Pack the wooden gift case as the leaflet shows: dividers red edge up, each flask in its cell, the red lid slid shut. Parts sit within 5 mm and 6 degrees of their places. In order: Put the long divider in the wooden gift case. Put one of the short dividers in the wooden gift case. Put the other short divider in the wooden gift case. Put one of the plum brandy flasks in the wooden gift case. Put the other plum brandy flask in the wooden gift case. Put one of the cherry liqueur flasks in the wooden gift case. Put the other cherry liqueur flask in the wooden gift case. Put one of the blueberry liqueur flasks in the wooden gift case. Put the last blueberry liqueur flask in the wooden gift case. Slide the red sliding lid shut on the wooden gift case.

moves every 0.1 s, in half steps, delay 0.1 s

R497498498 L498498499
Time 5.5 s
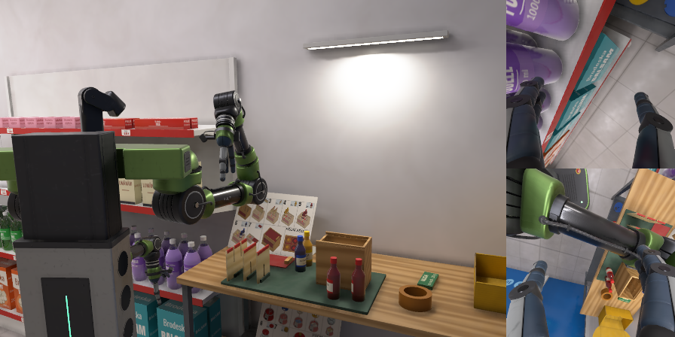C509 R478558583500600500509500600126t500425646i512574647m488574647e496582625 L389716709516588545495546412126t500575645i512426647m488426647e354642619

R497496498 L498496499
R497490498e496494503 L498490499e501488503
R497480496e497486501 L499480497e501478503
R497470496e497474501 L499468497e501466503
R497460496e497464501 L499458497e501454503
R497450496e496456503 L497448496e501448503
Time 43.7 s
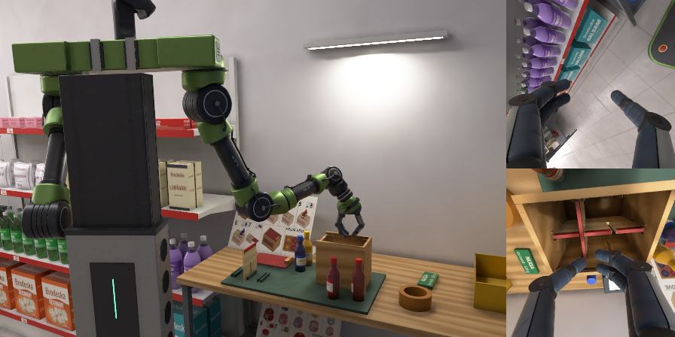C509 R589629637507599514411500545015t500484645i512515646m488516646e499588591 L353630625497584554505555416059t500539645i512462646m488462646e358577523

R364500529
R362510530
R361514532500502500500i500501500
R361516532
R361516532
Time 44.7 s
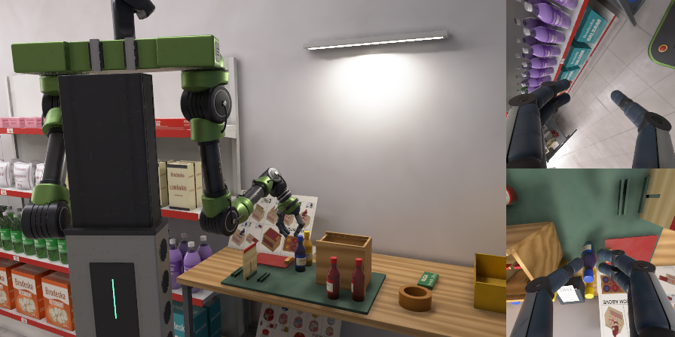C509 R533633650508599514411501546020t500481645i512519646m488518646e471596579 L353630625497584554505555416059t500539645i512462646m488462646e358577523

R363516531
R363516531
R370516530
R392514524
R419510518
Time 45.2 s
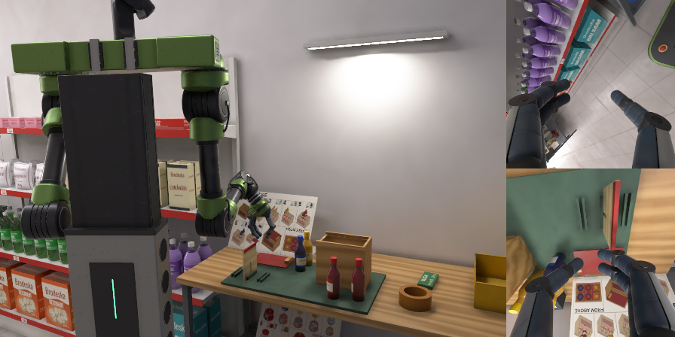C509 R505637657508599514411501546020t500481645i512519646m488518646e466597574 L353630625497584554505555416059t500539645i512462646m488462646e358577523

R450506511
hold
hold
hold
hold
R498500499500502500500
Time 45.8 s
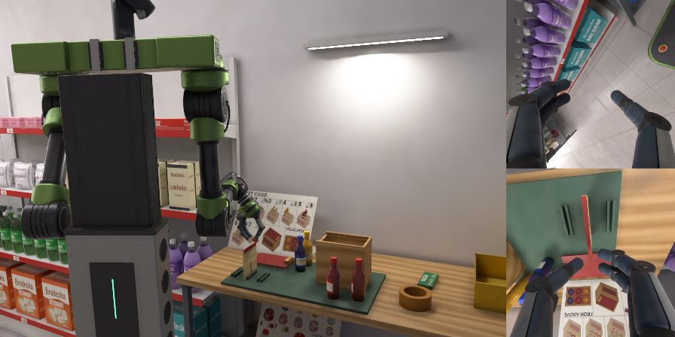C509 R496638659507599514411500546020t500481645i512519646m488518646e466597575 L353630625497584554505555416059t500539645i512462646m488462646e358577523

hold
R499510497
R500528496t500505498i500496499m500496499
R501546494t500501500i500499500m500499500
R500552496t500506498i500496499m500495499
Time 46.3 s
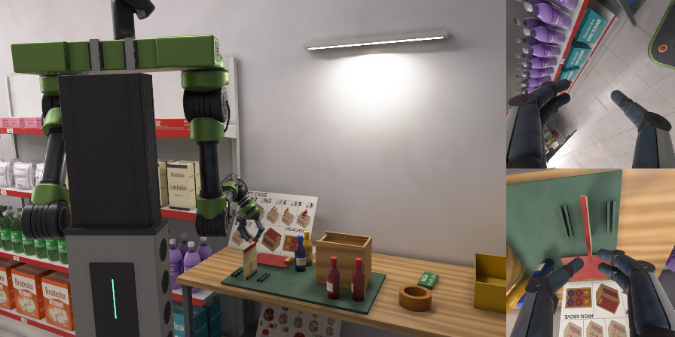C509 R496640659507599514412500547017t500483644i512517646m488517646e466597575 L353630625497584554505555416059t500539645i512462646m488462646e358577523

R500544496t500500502i500499501m500498501
R499528497t500502501i500497501m500497501
Rt500502502i500497501m500497501
Rt500504500i500495500m500495500
Rt500505500i500494500m500494500
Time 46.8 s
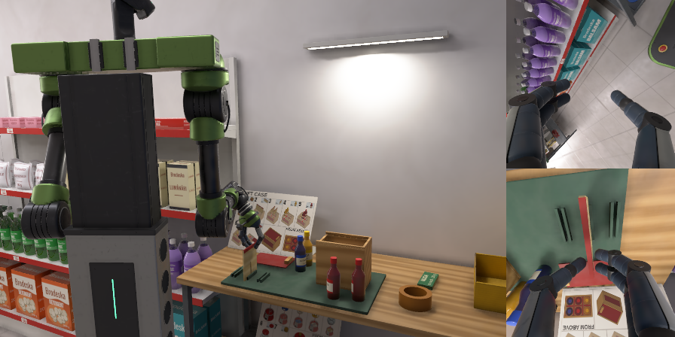C509 R496647658507599513412500547011t500486646i512514647m488513647e466597573 L353630625497584554505555416059t500539645i512462646m488462646e358577523

Rt500506500i500495500m500494500
Rt500505500i500495500m500495500
Rt500500499i500494500m500499500
Rt500505497i500496498m500495497
Rt500511495i500493496m500491496
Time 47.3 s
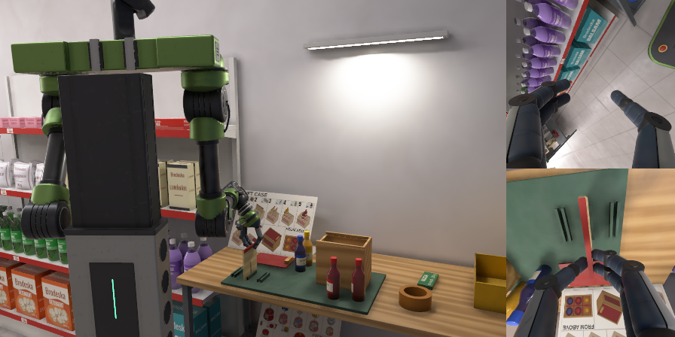C509 R496647658507599514412500547003t500488646i512509648m488509648e466597573 L353630625497584554505555416059t500539645i512462646m488462646e358577523

Rt500517492i500490494m500488494
R501500498
Ri500489495m500488495
R501500498t500514493
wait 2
R500486500
R500468500
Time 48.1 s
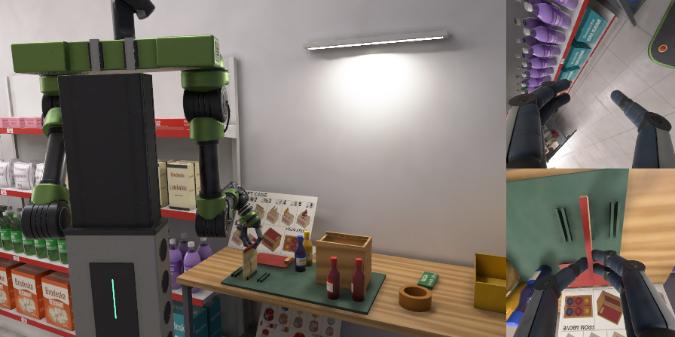C509 R496648658507599514412500547001t500491645i512508646m488508647e466597573 L353630625497584554505555416059t500539645i512462646m488462646e358577523

R500442500
R499426497
R499428497
R499442497
R500466500
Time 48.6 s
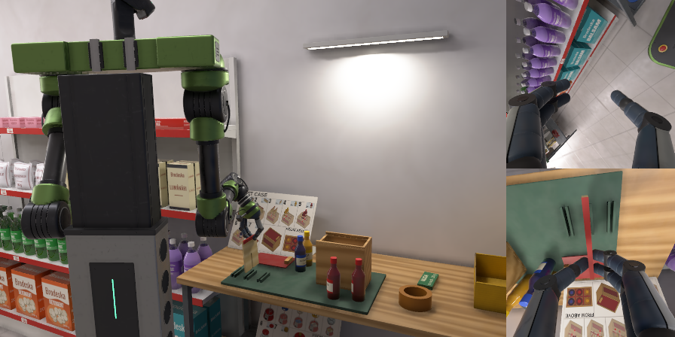C509 R497637658507599514412500547001t500491645i512509646m488508647e466597574 L353630625497584554505555416059t500539645i512462646m488462646e358577523

hold
R500494500
hold
hold
hold
R514486496500502500500
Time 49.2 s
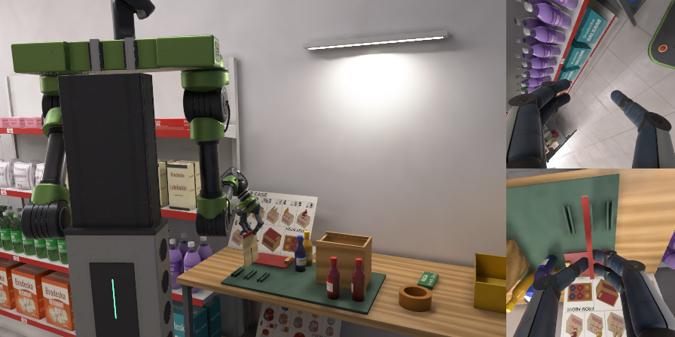C509 R497633658507599514412500547001t500491645i512509646m488508647e466596575 L353630625497584554505555416059t500539645i512462646m488462646e358577523

R530470492502504501500
R555448487502506501500
R576430483503508499500
R589418481505508498500
R597414479506508497500
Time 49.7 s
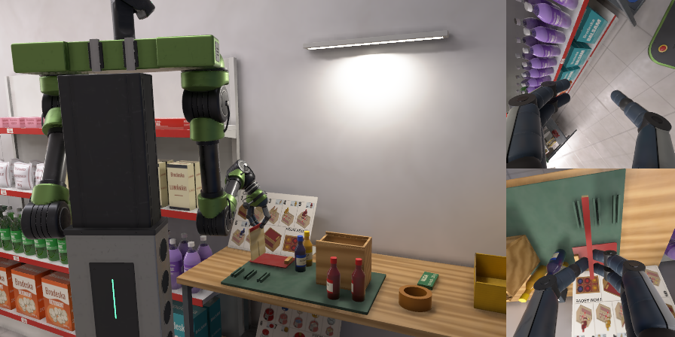C509 R506624656507599515413499550001t500491645i512509646m488508647e467596577 L353630625497584554505555416059t500539645i512462646m488462646e358577523

R602416477505508496500
R606422475503510495500
R610430475502512497500
R615440475501514498500
R622450475501516503500
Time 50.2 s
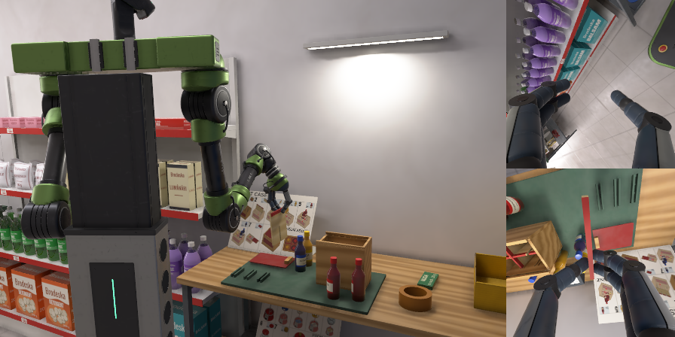C509 R528608652510598517417499556000t500491645i512509646m488508647e472595584 L353630625497584554505555416059t500539645i512462646m488462646e358577523

R625460474500518504500
R628470473498518508500
R629480471498518508500
R631488471499518506500
R631494471500516504500t500513494i500488495m500487494
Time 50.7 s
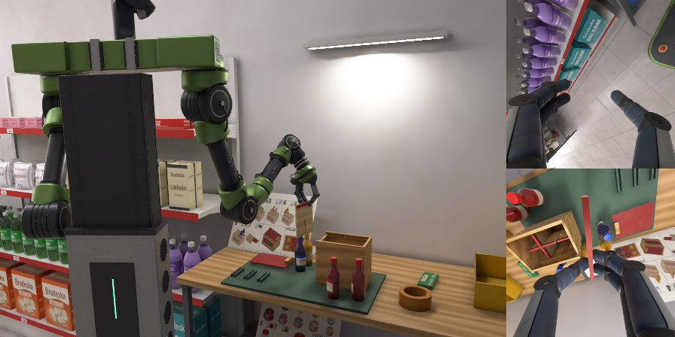C509 R555601647507599516425495566000t500491645i512509646m488508647e486591594 L353630625497584554505555416059t500539645i512462646m488462646e358577523

R629496471501514503500
R620496474502514501500
R600496478503512499500
R573496481
R541496489501504498500
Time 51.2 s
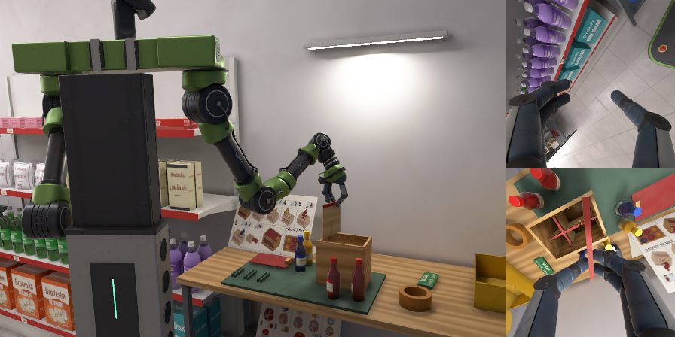C509 R580601641506599516432493573000t500491645i512509646m488508647e502584599 L353630625497584554505555416059t500539645i512462646m488462646e358577523

R517496494
hold
hold
hold
hold
hold
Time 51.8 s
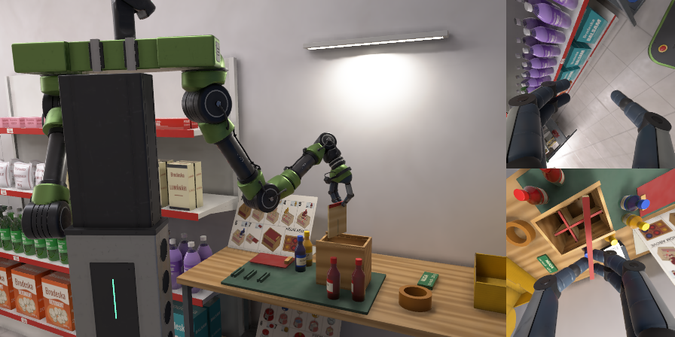C509 R584601641507599516433493574000t500491645i512509646m488508647e505582599 L353630625497584554505555416059t500539645i512462646m488462646e358577523

hold
R495496497
hold
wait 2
R496506500
R495518502501500503500
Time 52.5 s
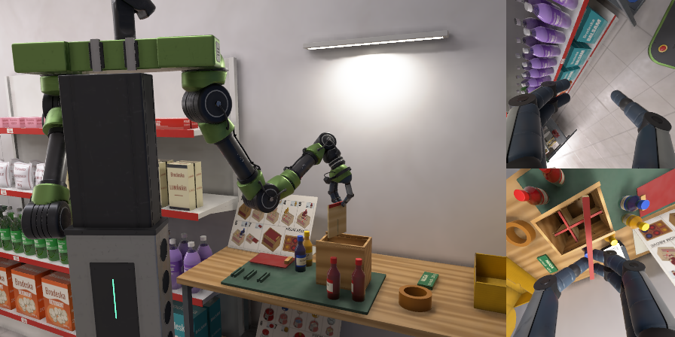C509 R584601640507599516433493574000t500491645i512509646m488508647e505583599 L353630625497584554505555416059t500539645i512462646m488462646e358577523

R495528502
R496532500502498501500
R496530500500486500500
R495526502500474500500
R491522504500462500500
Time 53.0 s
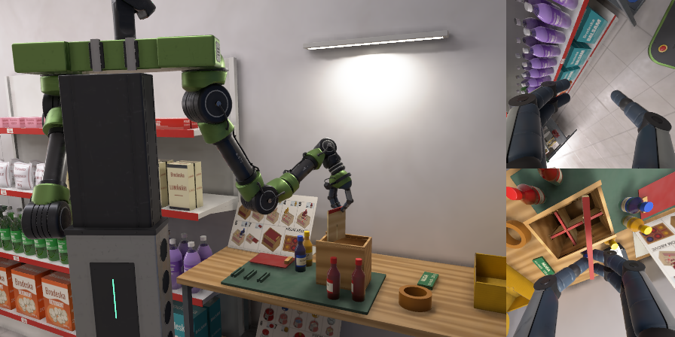C509 R583607641505599516430492571000t500491645i512509646m488508647e504584598 L353630625497584554505555416059t500539645i512462646m488462646e358577523

R490518506501456498500
R491516504501456498500
R491514504501462498500
R493516501500474500500t500512495i500487494
R494520499
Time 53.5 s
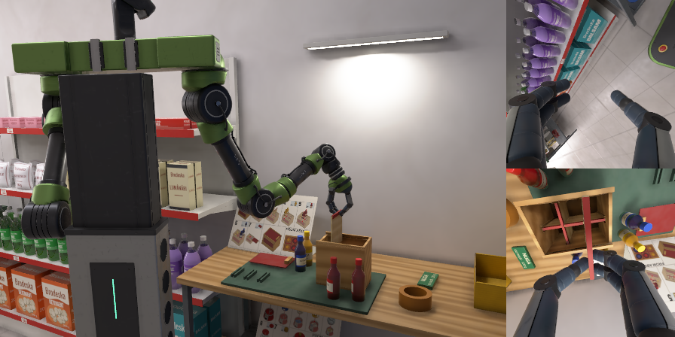C509 R582611642500599517413492548001t500491645i512509646m488508647e501586595 L353630625497584554505555416059t500539645i512462646m488462646e358577523

R497528498
R498532499
R498524499
hold
hold
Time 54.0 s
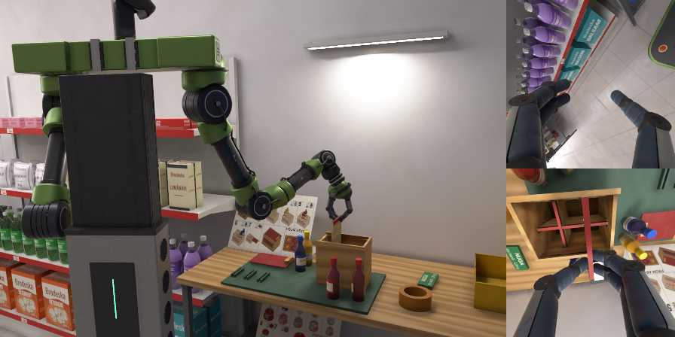C509 R581617642499599517411492545001t500491645i512508646m488508647e499587594 L353630625497584554505555416059t500539645i512462646m488462646e358577523

hold
hold
R497516498
R497538498
R497564498
R498580499
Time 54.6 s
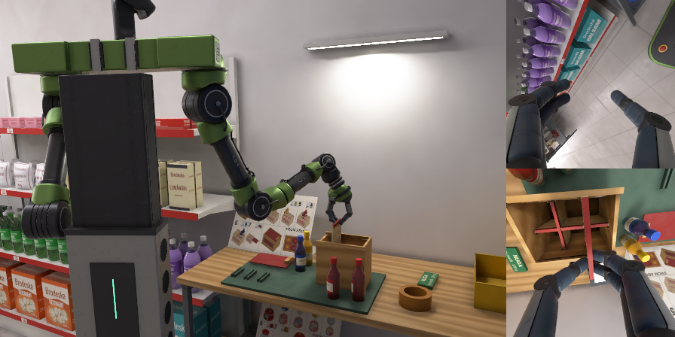C509 R581619642500599517411492545001t500491645i512508646m488508647e498588593 L353630625497584554505555416059t500539645i512462646m488462646e358577523

R498590499503500499500
R498592499
R497582498
R497568498
R497550498
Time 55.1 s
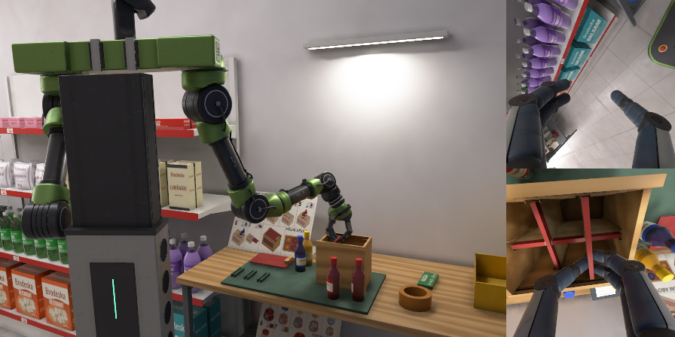C509 R581639642499598518411491544001t500490645i512508646m488508647e496589591 L353630625497584554505555416059t500539645i512462646m488462646e358577523

R498538499
R498522499
R498510499
hold
hold
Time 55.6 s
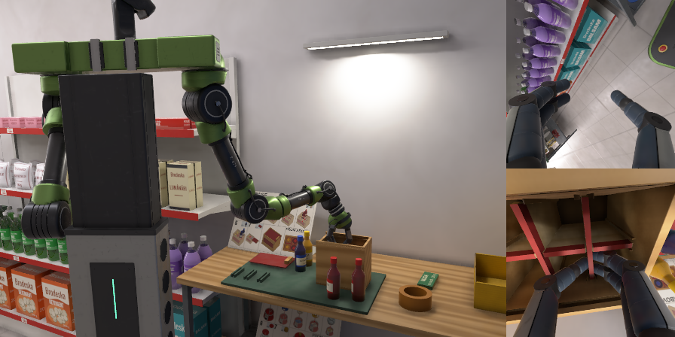C509 R581646642500598518411492544001t500490645i512508646m488508647e495589591 L353630625497584554505555416059t500539645i512462646m488462646e358577523

Rt500509496i500491496m500490496
R498496499t500503499i500497499m500497499
Rt500499500i500501500m500501500
R498490499t500498500i500502500m500502500
R498472499t500497500i500503500m500503500
R498448499t500497500i500504500m500504500
R498412499i500503500
R497390505497496498500t500497500i500504500m500504500
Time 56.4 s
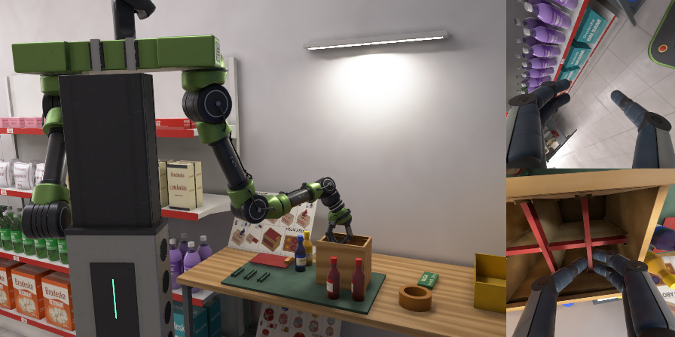C509 R581640642500598518411492545009t500486645i512512647m488512647e495589591 L353630625497584554505555416059t500539645i512462646m488462646e358577523

R494404531491486492500t500489500i500511500m500511500
R491438561484476488500t500487500i500513500m500513500
R488472583478468486500
R488494590478466483500t500494500
R486512586479464481500i500503500
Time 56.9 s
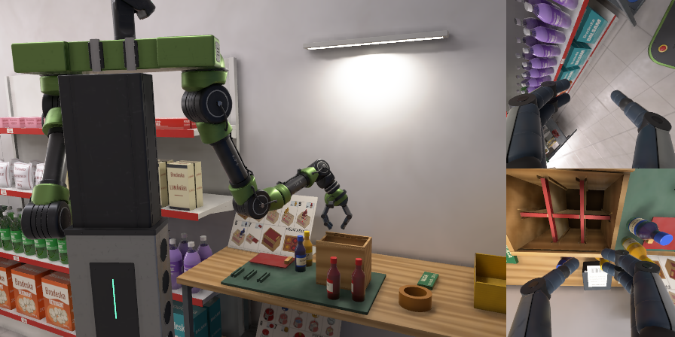C509 R581626652505599509405501532034t500474645i512525647m488525647e497587596 L353630625497584554505555416059t500539645i512462646m488462646e358577523

R488522578480466479500
R489526560485470482500
R492524543490478485500
R493516524494486490500
hold
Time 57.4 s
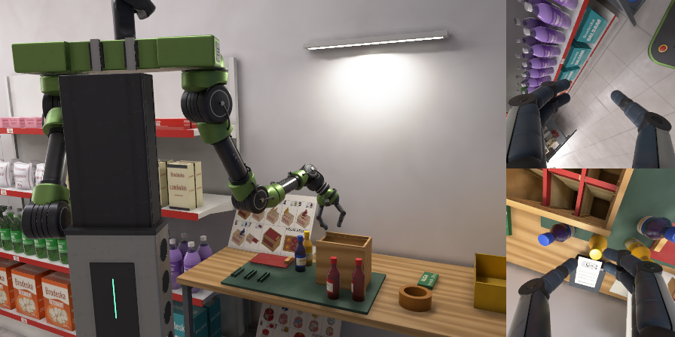C509 R579631666516599499402516511037t500472645i512527647m488526647e496585604 L353630625497584554505555416059t500539645i512462646m488462646e358577523

hold
hold
hold
hold
R499520497t500502499i500498499m500498499
R499542497502502501500t500507498i500495498m500494498
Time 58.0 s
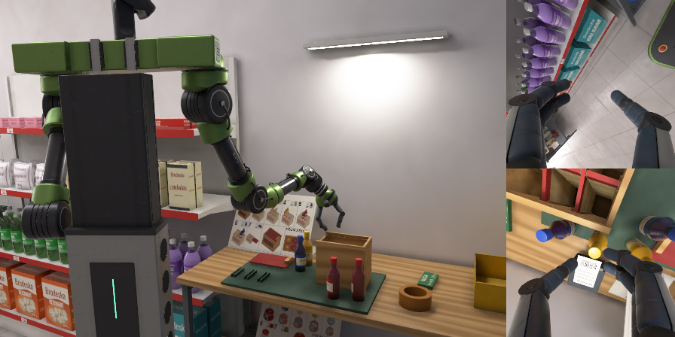C509 R579632667518598498402518509037t500472645i512527647m488526647e495585604 L353630625497584554505555416059t500539645i512462646m488462646e358577523

R499554497t500502500i500498500m500497500
R499552497t500505499i500496499m500495499
R499536497t500504501i500495501m500495501
Rt500510501i500489501m500489501
R497506498t500509501i500490501m500491501
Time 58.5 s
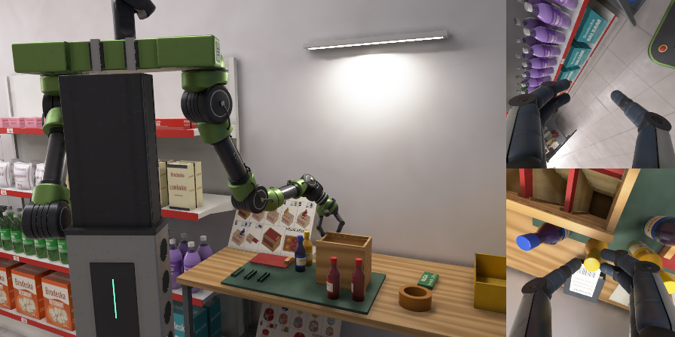C509 R579641667517599498402517510024t500479645i512521646m488520646e495585604 L353630625497584554505555416059t500539645i512462646m488462646e358577523

R497500498t500502499i500498499m500498499
Rt500505497i500497498m500496497
Rt500511494i500493496m500491495
Rt500512495
Rt500513495i500491497m500489496
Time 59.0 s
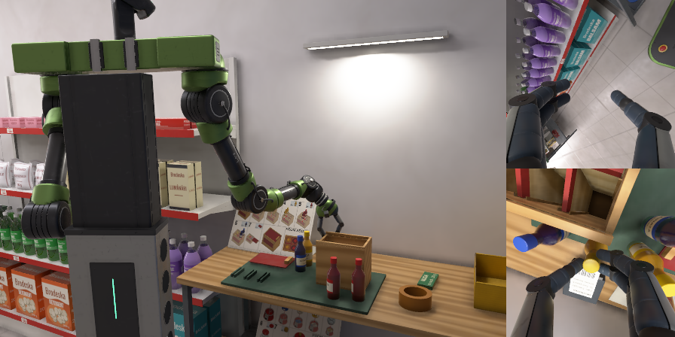C509 R579642667517599499402517510015t500484644i512516646m488516646e495585604 L353630625497584554505555416059t500539645i512462646m488462646e358577523

Ri500491497
hold
R499496497
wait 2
R498476499
R497452498
R497416498
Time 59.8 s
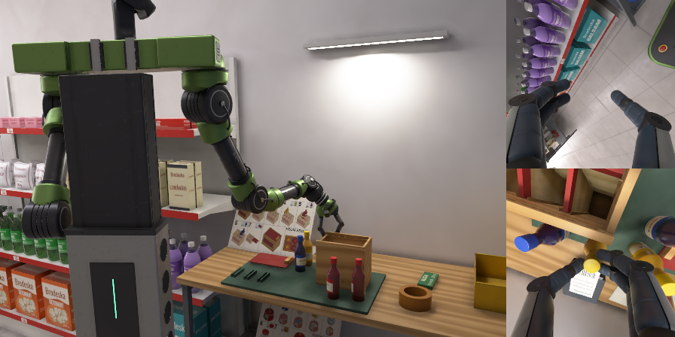C509 R579641667517599499402517510014t500485644i512516646m488516646e495585604 L353630625497584554505554416059t500539645i512462646m488462646e358577523

R497386498
R497366498
R498360499
R497360498
R499360497
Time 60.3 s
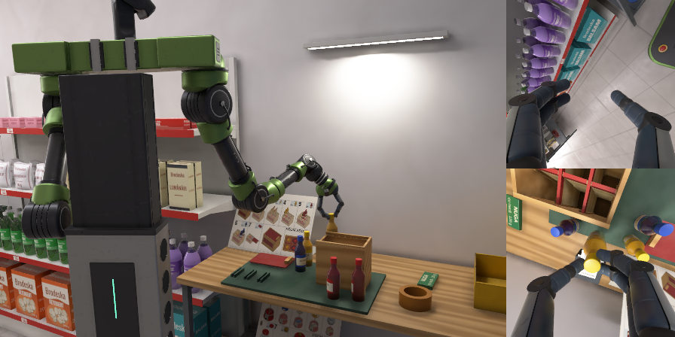C509 R579617667517598499402517510014t500485644i512516646m488516646e496584605 L353630625497584554505555416059t500539645i512462646m488462646e358577523

R502362488500498500500
R511374472500494500500
R529408441500488500500
R546448409500480500500
R559476386500476500500
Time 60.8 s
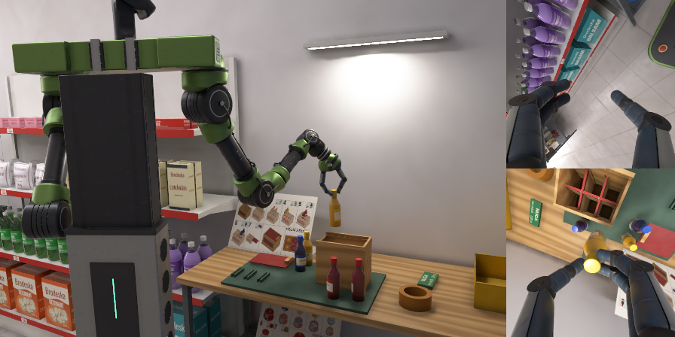C509 R582593661517598500402517505014t500485644i512516646m488516646e501581608 L353630625497584554505554416059t500539645i512462646m488462646e358577523

R563490379500474500500t500510496i500490496m500488496
R563494379500474500500
R559498386498476499500
R546508411499482497500
R529516441501488498500
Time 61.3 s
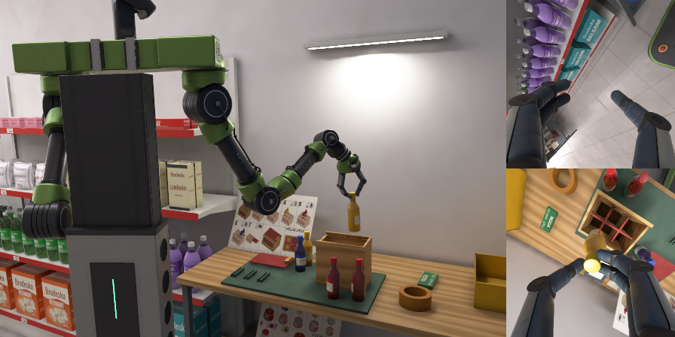C509 R596592637517599502402517487014t500485644i512516646m488516646e505584596 L353630625497584554505555416059t500539645i512462646m488462646e358577523

R513514468
R503508486
hold
R498498499
hold
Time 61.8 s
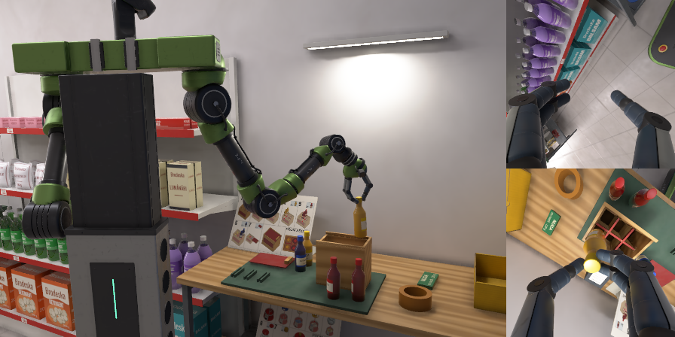C509 R599595632517598504403517484014t500485644i512516646m488516646e505585591 L353630625497584554505555416059t500539645i512462646m488462646e359577523

hold
R503510499498498503500
R508526502497498510500
R513544505496500511500
R518554505498500508500
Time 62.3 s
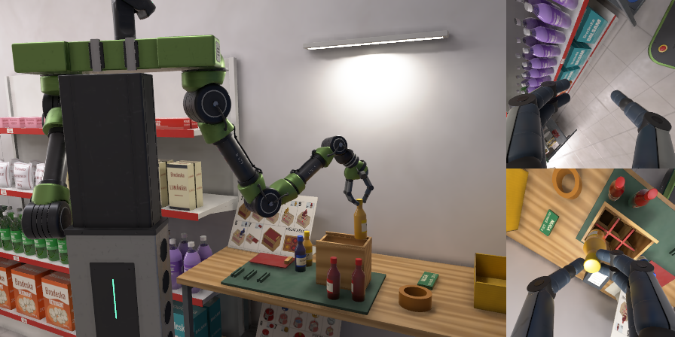C509 R600598632514599502402514483014t500485644i512516646m488516646e506584592 L353630625497584554505555416059t500539645i512462646m488462646e359577523

R514554503500500504500
R506554501
R498558499
R497566498
R497580498
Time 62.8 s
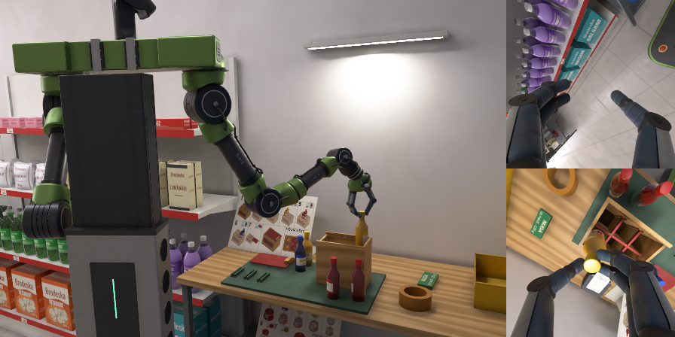C509 R602609633511599502402511483014t500485644i512516646m488516646e506584591 L353630625497584554505555416059t500539645i512462646m488462646e359577523

R495592497
R493594496502500492500
R489590496502500485500
R487580495503500479500
R485568494504500477500
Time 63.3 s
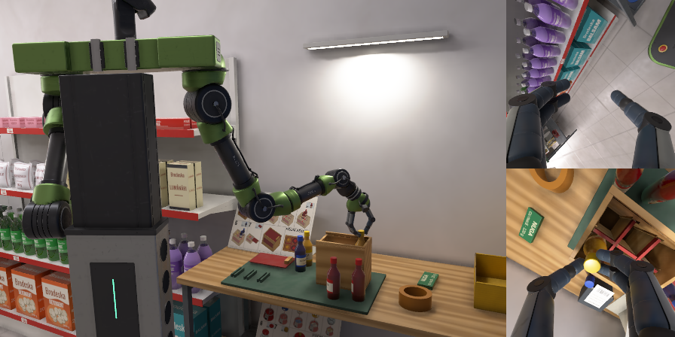C509 R601630633515599502403515483014t500485644i512516646m488516646e501588589 L353630625497584554505555416059t500539645i512462646m488462646e359577523

R489554496505500480500
R492540498503500486500
R496524500
hold
hold
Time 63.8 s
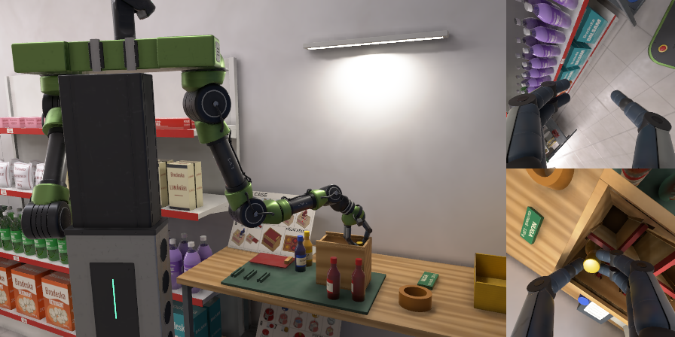C509 R600640632525597504405526483015t500484644i512516646m488516646e493591585 L353630625497584554505555416059t500539645i512462646m488462646e358577523

hold
Rt500508497i500493498m500491497
R501498498t500503499i500498499m500497499
R501496498t500499500i500501500m500501500
R503492499t500498500i500502500m500502500
R501474498t500497500i500503500m500503500
R500452500t500499500i500499500m500499500
R492420507500502500500t500494500i500504500m500505500
R478404520500506500500t500492500i500507500m500508500
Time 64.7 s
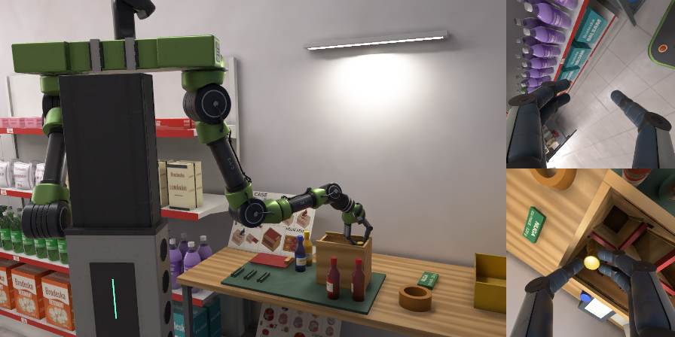C509 R600637633526596504405526483020t500481644i512519646m488518646e494591586 L353630625497584554505555416059t500539645i512462646m488462646e358577523

R451418546499514502500t500492501i500508501
R426448571500522504500
R408478590499528506500t500497501
R401492598500532504500
R400498600500534504500
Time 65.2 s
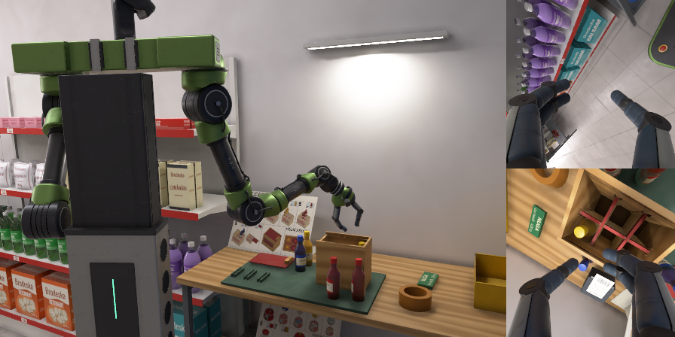C509 R590623643524597502403525494036t500473645i512526647m488526646e492591590 L353630625497584554505555416059t500539645i512462646m488462646e358577523

R400502600502534505500
R401508598502532505500
R400520595501532507500
R404530593502532505500
R410538587502530505500
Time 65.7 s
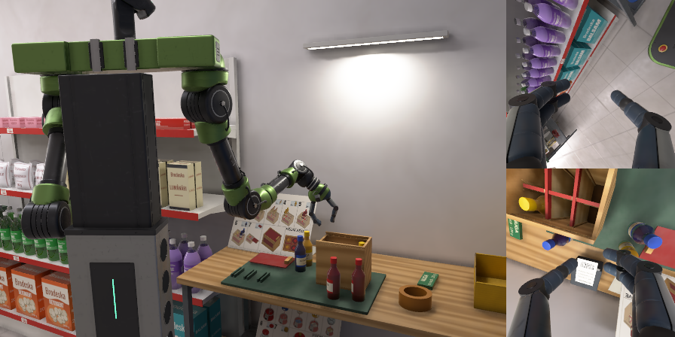C509 R570625664521598497404521517037t500472645i512526647m488526646e489588601 L353630625497584554505555416059t500539645i512462646m488462646e358577523

R426538571502526505500
R446532552500520504500
R467520530
hold
hold
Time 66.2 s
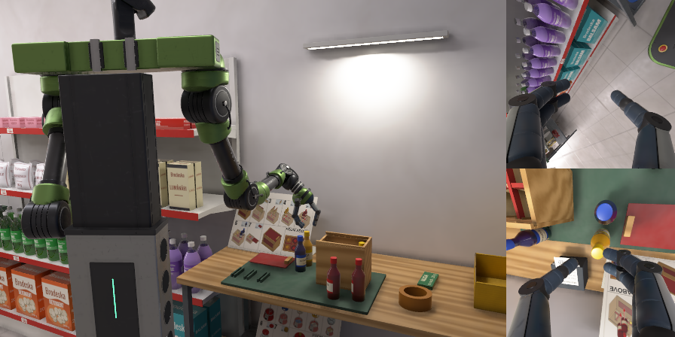C509 R555632678517598493408518534037t500472645i512526647m488526646e488584612 L353630625497584554505554416059t500539645i512462646m488462646e358577523

hold
hold
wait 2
R501500498
hold
hold
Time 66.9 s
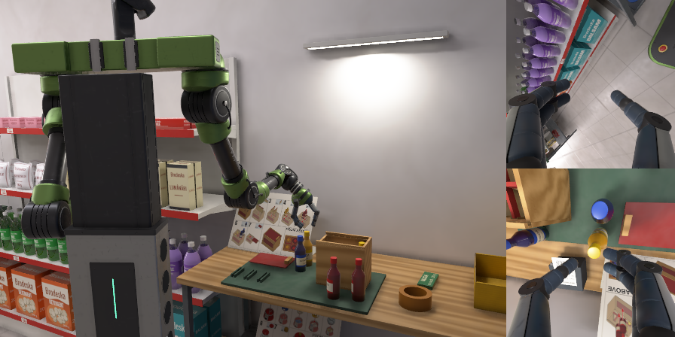C509 R555633678517598493408518534037t500472645i512526647m488526646e488584612 L353630625497584554505555416059t500539645i512462646m488462646e358577523

hold
R497518496t500503500i500498500m500498500
R497536494503500499500t500504499i500497499
R497548494t500502500i500498500
R498544495t500504499i500497499m500497499
R499532497t500502500i500498500m500497500
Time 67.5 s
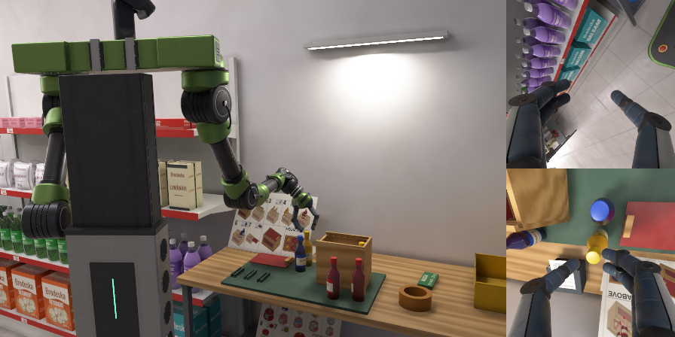C509 R555638678517598494408518534032t500475645i512524646m488525646e488584611 L353630625497584554505555416059t500539645i512462646m488462646e358577523

R499518497500500500500t500510500i500490500m500489500
Rt500510501i500489501
Rt500505500i500496500m500496500
Rt500505498i500497499m500497499
Rt500510495i500493496m500493497
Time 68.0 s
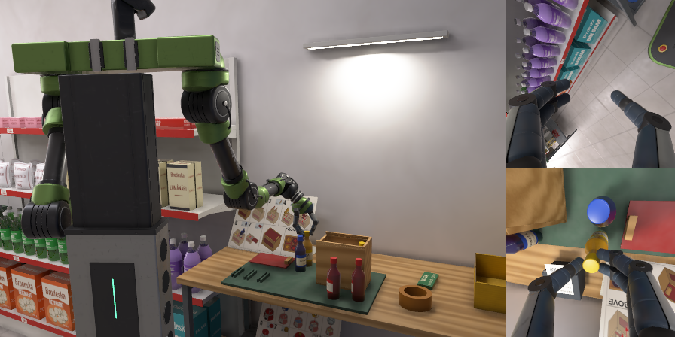C509 R555642678517598494408518534018t500483646i512517647m488517647e488584611 L353630625497584554505555416059t500539645i512462646m488462646e358577523

Rt500513494i500490496m500489496
hold
R498486499t500513495i500489496m500489496
R498466499
R498436499t500512495
R498402499m500489496
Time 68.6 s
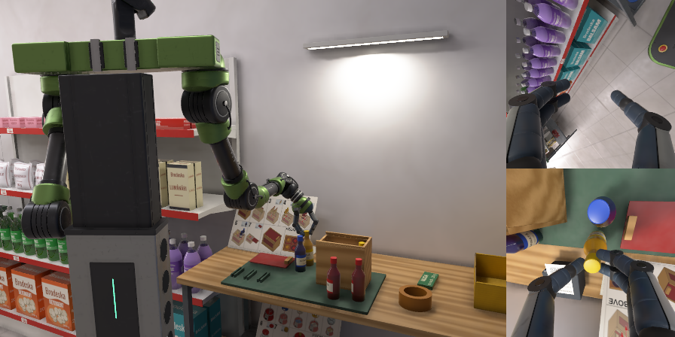C509 R555641678516598494408517534014t500485644i512516646m488516646e488584611 L353630625497584554505555416059t500539645i512462646m488462646e358577523

R498376499
R498364499
R498360499
R497360498
R505368487500504500500
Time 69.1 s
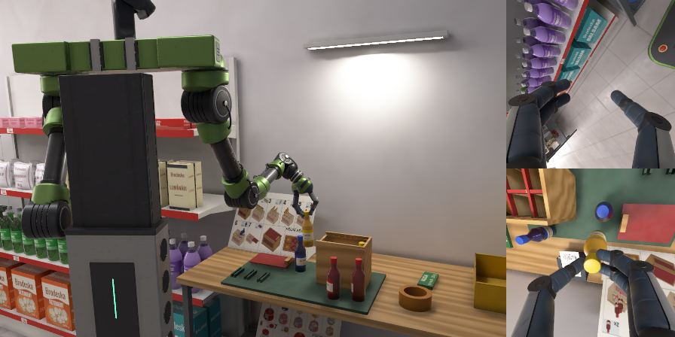C509 R555617678517598495408518534014t500485644i512516646m488516646e489583613 L353630625497584554505555416059t500539645i512462646m488462646e358577523

R518380469500508500500
R537410443499514502500
R556446417499520502500
R568476399500524500500
R574492388498528499500
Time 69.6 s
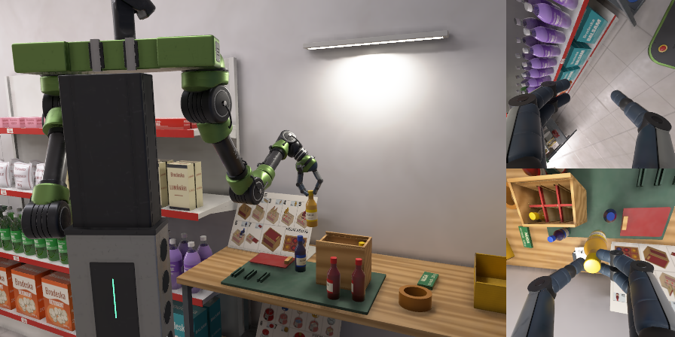C509 R560596671516599494410517540014t500485644i512516646m488516646e494580615 L353630625497584554505555416059t500539645i512462646m488462646e358577523

R575494386498528499500
R575496386498528499500
R575496386500528500500
R575496386500528500500
R575496386500528500500
